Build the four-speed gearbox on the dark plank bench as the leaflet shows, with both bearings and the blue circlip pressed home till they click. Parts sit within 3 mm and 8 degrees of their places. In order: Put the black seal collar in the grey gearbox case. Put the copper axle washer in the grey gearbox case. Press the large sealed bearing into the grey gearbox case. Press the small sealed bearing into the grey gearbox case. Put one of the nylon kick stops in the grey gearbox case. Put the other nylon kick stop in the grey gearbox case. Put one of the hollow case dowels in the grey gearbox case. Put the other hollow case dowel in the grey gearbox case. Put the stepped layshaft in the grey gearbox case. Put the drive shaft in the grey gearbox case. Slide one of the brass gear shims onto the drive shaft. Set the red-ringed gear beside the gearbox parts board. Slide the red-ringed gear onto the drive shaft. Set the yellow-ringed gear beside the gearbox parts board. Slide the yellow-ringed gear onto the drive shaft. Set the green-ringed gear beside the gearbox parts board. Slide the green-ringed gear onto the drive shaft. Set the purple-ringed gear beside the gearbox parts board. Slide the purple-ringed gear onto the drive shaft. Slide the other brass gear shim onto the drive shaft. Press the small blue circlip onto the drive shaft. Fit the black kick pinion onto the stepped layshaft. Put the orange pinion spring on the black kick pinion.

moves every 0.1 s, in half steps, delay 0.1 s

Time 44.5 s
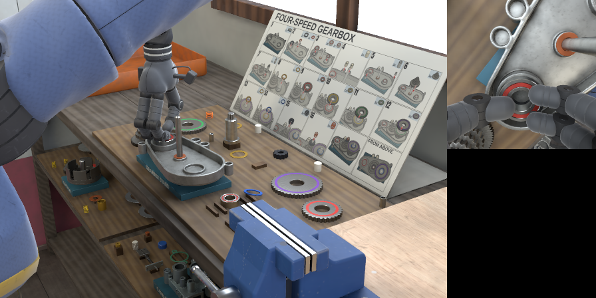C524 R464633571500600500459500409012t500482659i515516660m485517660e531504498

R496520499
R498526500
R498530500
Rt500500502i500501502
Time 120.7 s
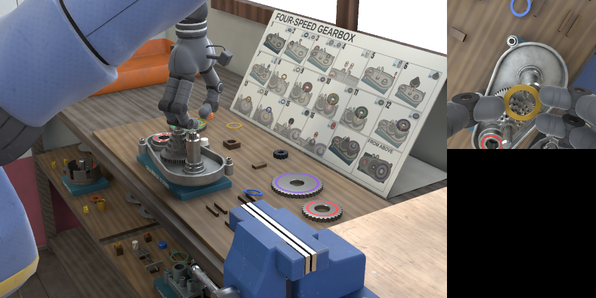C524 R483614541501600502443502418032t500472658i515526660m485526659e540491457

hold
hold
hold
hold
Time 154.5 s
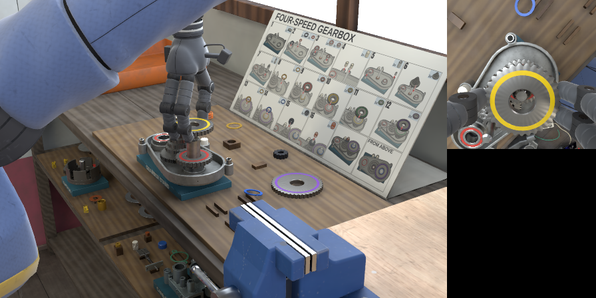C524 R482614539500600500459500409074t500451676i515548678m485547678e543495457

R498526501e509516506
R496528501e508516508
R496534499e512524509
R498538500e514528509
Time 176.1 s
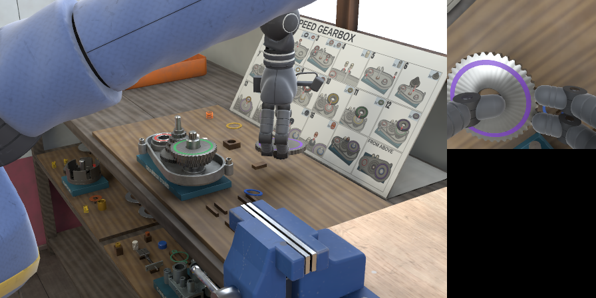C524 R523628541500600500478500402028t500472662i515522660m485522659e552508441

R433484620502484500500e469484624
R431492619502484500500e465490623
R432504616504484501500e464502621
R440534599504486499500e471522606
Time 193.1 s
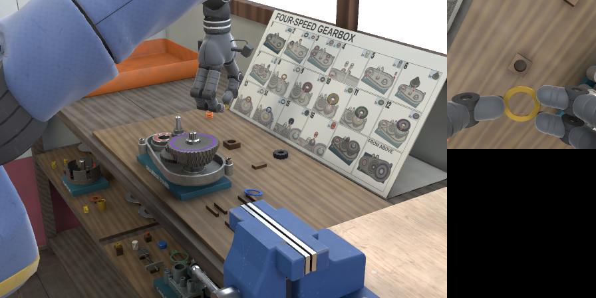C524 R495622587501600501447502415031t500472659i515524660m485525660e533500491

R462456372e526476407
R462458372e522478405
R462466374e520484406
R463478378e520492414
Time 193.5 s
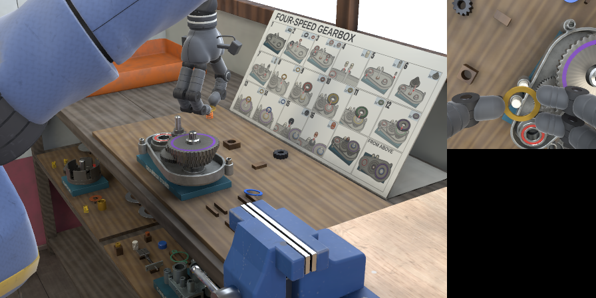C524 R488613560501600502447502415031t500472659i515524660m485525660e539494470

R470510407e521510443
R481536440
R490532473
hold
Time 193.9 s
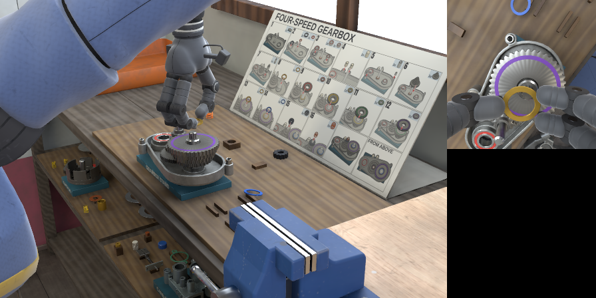C524 R482615540501600501447502415031t500472659i515524660m485525660e542494458

R496498499
hold
hold
hold
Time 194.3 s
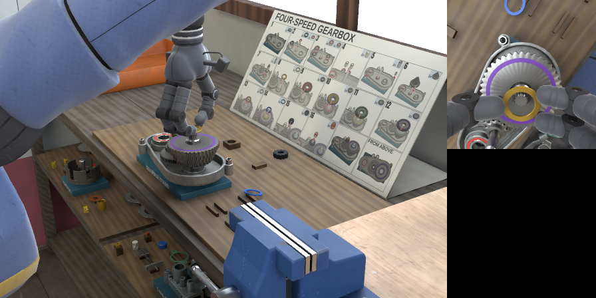C524 R482616539500600500447500415031t500472659i515524660m485525660e543495458

R500512500
R500524498
R499524498
R498516500
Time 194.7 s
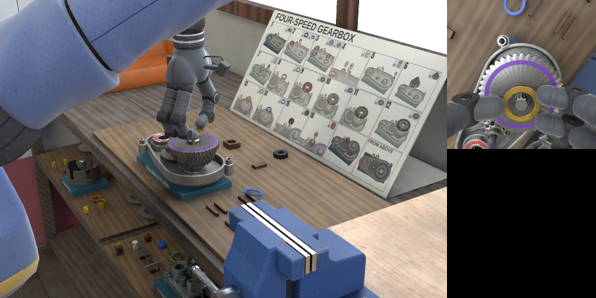C524 R482619539500600500447500415031t500472659i515524660m485525660e544497459

R496512499
R496510499
R496506499
R498502501
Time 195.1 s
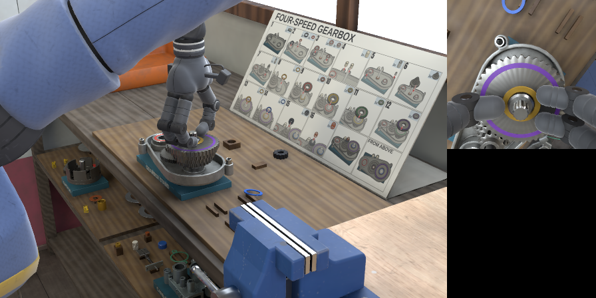C524 R482623539500600500447500415031t500472659i515524660m485525660e544499460

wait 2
Rt500505498i500497498m500496498
Rt500502499i500499499m500498499
Rt500499500i500501500m500501500
Rt500497500i500502500m500502500
Rt500496500i500504500m500504500
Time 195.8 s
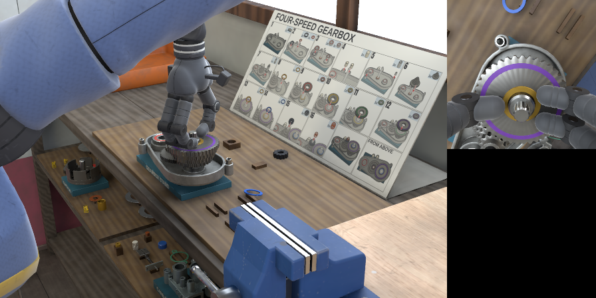C524 R482623539500600500447500415031t500472659i515524660m485526660e545500460

Rt500496500
Ri500503500
Rt500498500i500502500m500503500
R496496499i500502501m500502501
R496480499m500502501e496488489
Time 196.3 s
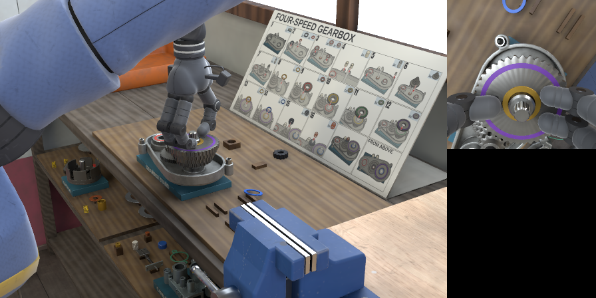C524 R482623539500600500447500415038t500468658i515528660m485529660e545500460

R498466500t500501500i500502500
R496472499i500501500m500499500
Rt500502500
hold
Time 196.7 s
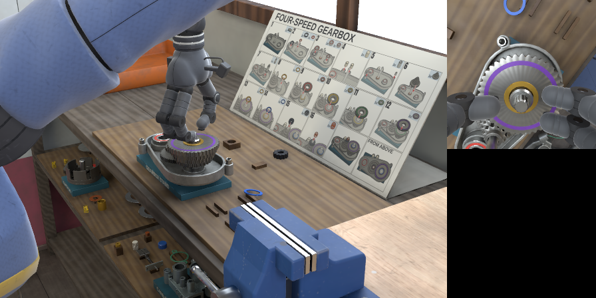C524 R482619539500600500447501415040t500468658i515530660m485530660e543496458

hold
R507476497500496500500t500504500i500496500m500495500
R520460494500490500500t500505500i500495500
R548474489500474500500i500495500m500495500
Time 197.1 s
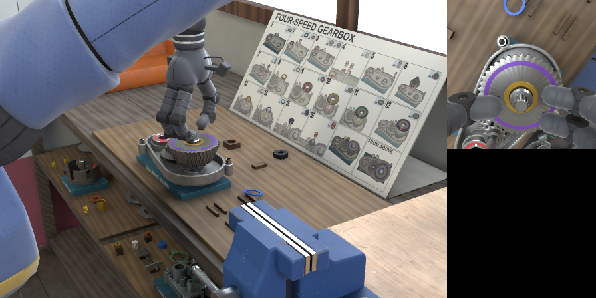C524 R483617539500600500448500414037t500469658i515529660m485529660e543496457

R573506484500458500500t500503500i500495500m500495500e519518445
R582534484500448500500t500502500i500496500
R575550485500446500500t500502500
R558568487499444498500t500499500i500499500m500499500
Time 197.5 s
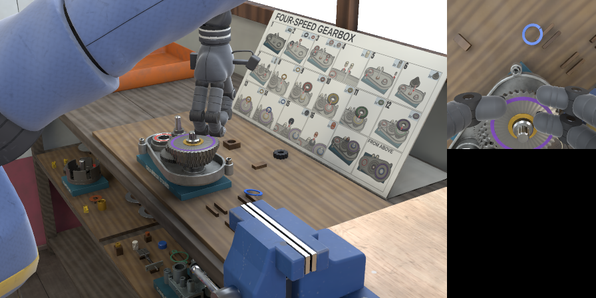C524 R496617536499600500473500404027t500474659i515523660m485523660e547498446

R543580492500448498500t500502499i500497499m500497499e521548497
R522582495500464498500t500502500i500499500m500499500e519544508
R507570497500484498500t500503499i500498499m500498499e515540514
R498542500t500501500i500501500m500501500
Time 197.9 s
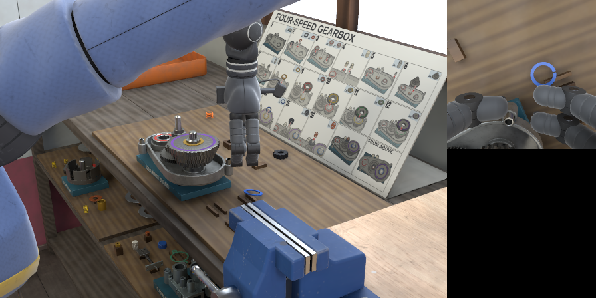C524 R507634534499600499508500400023t500475658i515521660m485521660e551508445

R496514499500498498500
Rt500500501
hold
R498496500
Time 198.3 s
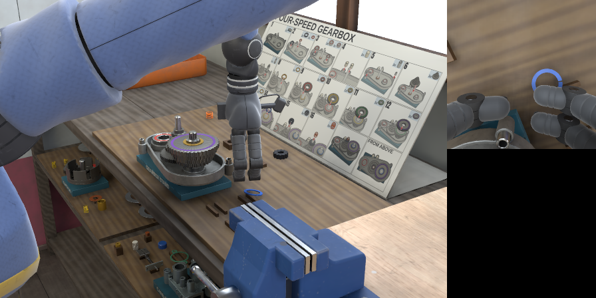C524 R507639534500600499511499401022t500477658i515521660m485521660e552511447

hold
hold
R498496501
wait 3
Ri500494504
hold
Ri500495504
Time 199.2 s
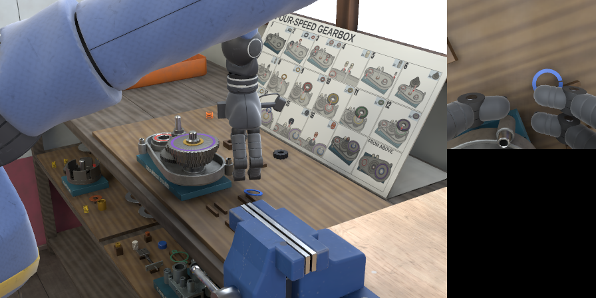C524 R507639534500600500510500401022t500477659i515521661m485521660e552511447

Ri500501505
Ri500504505
Ri500505505
Ri500505505
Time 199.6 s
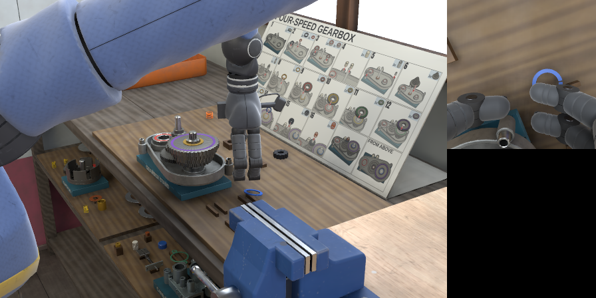C524 R507639534500600500510500401021t500477659i515519667m485521660e552511447

Ri500505505
Ri500505505
Ri500506504
Ri500506504
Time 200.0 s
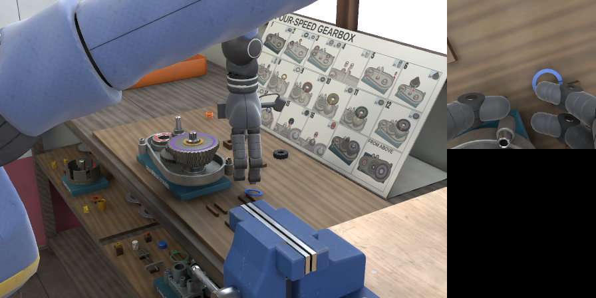C524 R507639534500600500510500401024t500477659i515525673m485521660e552511447

Ri500506503
R498500500
R498514500i500502501
R500528500
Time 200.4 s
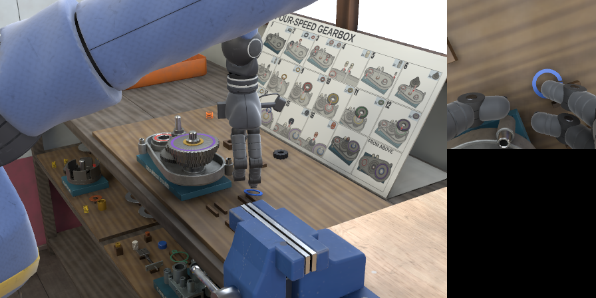C524 R507639534500600500510500401028t500477659i515532677m485521660e552511447

R505522505
R510506509
R514502511i500500502
R514502511
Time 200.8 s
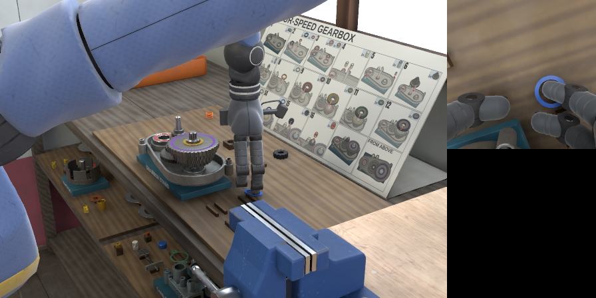C524 R508643535500600499510499401028t500477659i515532677m485521660e553513449

R514502511i500500503
R516502512i500500503
R516504510
R514504509e504506493
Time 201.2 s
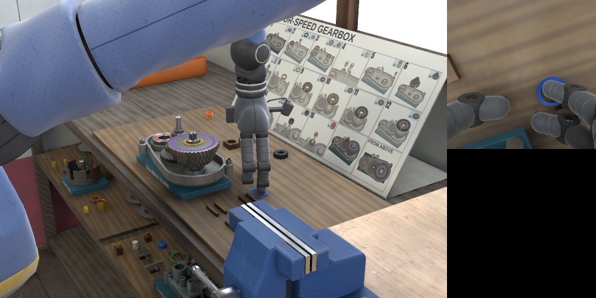C524 R512642538500600499510499401028t500477659i515533679m485521660e553513450

R514504509i500499500e504506493
R512500509i500498499e502502492
R507486506i500497497
R501470502i500498496
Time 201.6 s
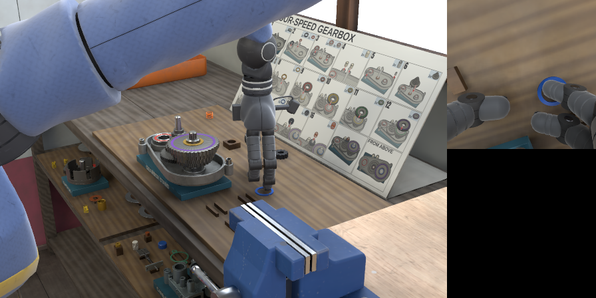C524 R515642540500600498510498401028t500477659i515533679m485521660e552513450

R498470500i500500499
Ri500502501
R496496499
hold
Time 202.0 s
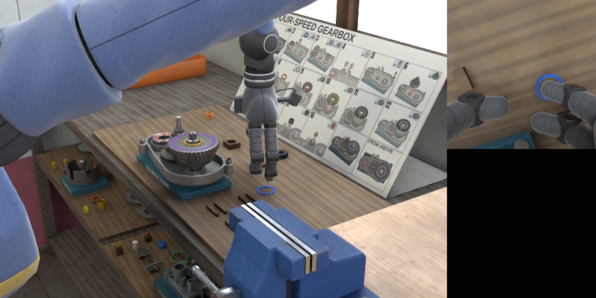C524 R515638540500600500510500401027t500477659i515532677m485521660e552511448

hold
hold
Rt500493500i500497482m500508500
hold
hold
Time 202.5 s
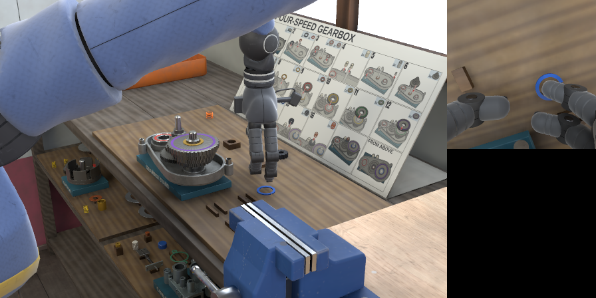C524 R515638540500600500510500401029t500476659i515531675m485522660e552511448

Ri500501495
hold
hold
hold
R502490484500488500500
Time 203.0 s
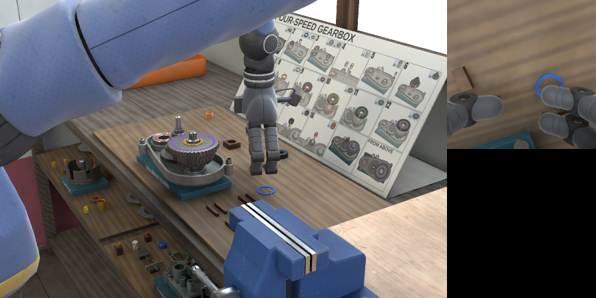C524 R515638540500600500510500401037t500470659i515529660m485529660e552511448

R508486467500476500500
R512496456502466500500
R512512456500464500500
R507512471500476500500
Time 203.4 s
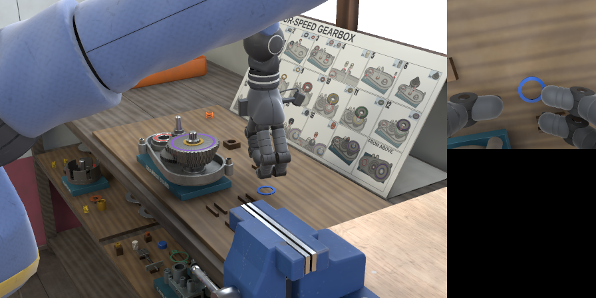C524 R517638533500600500529500404037t500470659i515529660m485529660e553511441

hold
hold
hold
R498516500
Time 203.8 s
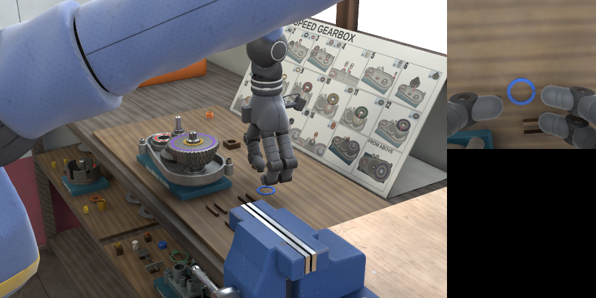C524 R518639531500600500536500407037t500470659i515529660m485529660e554512438

R496536499e506518512
R496542499e507522514
R498534500e511532505
R498518500e511532498
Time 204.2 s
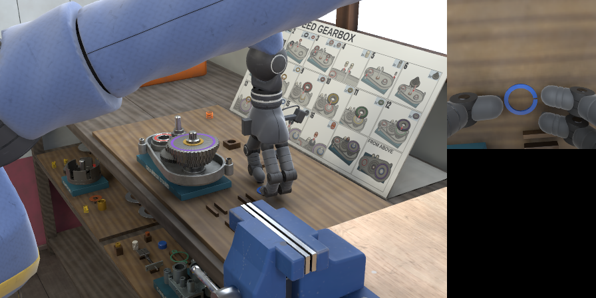C524 R518646531500600500535500406037t500470659i515529660m485529660e554515440

Re507520496
hold
Ri500501501
Rt500505500i500497501m500496501
Ri500496501
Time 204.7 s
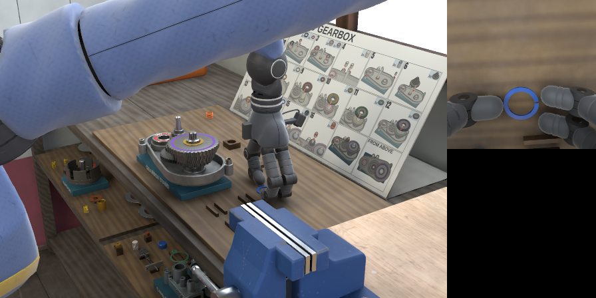C524 R518648531500600500535500407036t500470658i515528659m485529659e556518440

Rm500496500
Rt500503500i500495500m500495500
Ri500495500m500495500
Rt500499500i500499500
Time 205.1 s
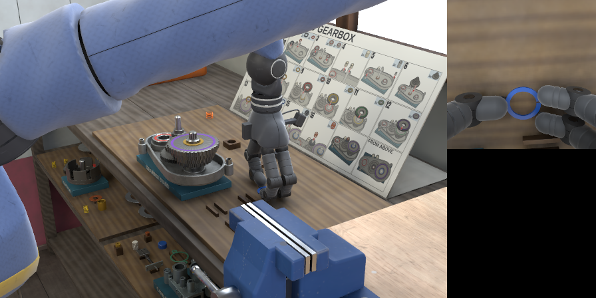C524 R518648531500600500535500406028t500475658i515525660m485525660e556518440

Rm500499500
Rt500502499i500498499m500498499
Rt500505498i500496499m500497499
hold
Rt500506498i500495499m500495499
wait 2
R496496499
R496488499
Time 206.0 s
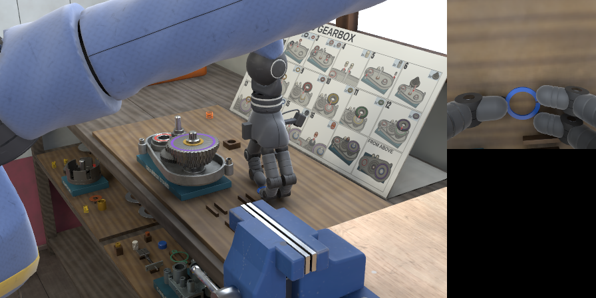C524 R518648531500600500535500407027t500474658i515524660m485524660e556518440

R496464501
R489436502500504498500
R470406505500520500500
R448390512500540500500e477444503
